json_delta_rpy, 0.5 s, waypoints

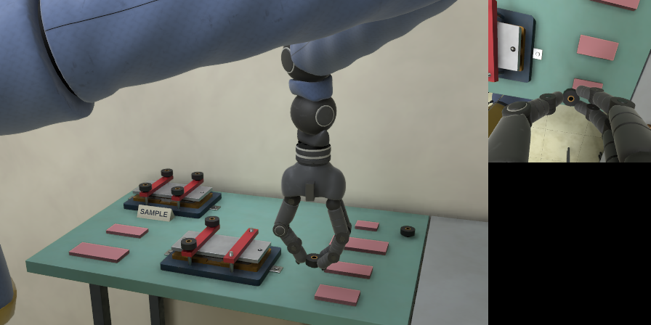R 671 -220 882, 0 -1 -100, 58 -81 1, 20, tips 0 -22 176, 15 21 177, -15 20 178. Base. Camera -56 -875 1376, 62 72 -31, 75 -66 -2

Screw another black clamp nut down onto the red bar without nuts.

{"arm": {"position": {"x": -55.5, "y": 115.6, "z": 16.1}, "rotation": {"roll": 0.2, "pitch": 0.2, "yaw": 32.9}, "grip": 0.03, "thumb": {"thumb_x": 0.0, "thumb_y": 10.1, "thumb_z": -3.4}, "index": {"index_x": 0.0, "index_y": -7.2, "index_z": -2.2}, "middle": {"middle_x": 0.0, "middle_y": -9.5, "middle_z": -3.5}}}
